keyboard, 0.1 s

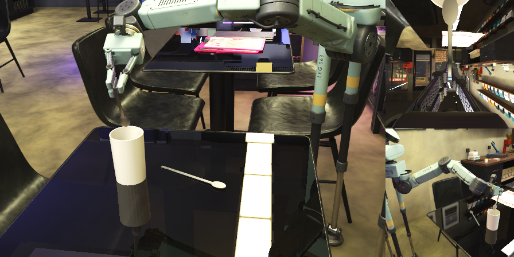R -173 301 871, -6 41 -91, 100 0 -7, 7. Camera 556, -1 42 91, 100 3 0

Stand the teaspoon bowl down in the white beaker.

> f1 x7
